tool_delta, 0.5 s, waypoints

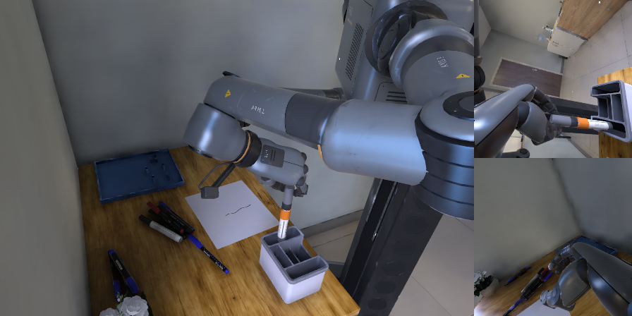R -40 496 780, -13 42 -90, -99 0 15, 42, tips 17 17 124, 26 76 124, 6 76 125, -13 40 67. L 125 411 513, 32 81 50, -94 18 30, 3, tips 16 -33 123, 25 -60 124, 6 -45 63, -14 -43 57. Base. Camera 625, 3 56 83, 100 -5 0

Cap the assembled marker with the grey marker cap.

R500500500500500500501t500500500i500500500m500500500r500500500 L515505522500500500497t505483495i499518492m500501500r500500500 B500500500
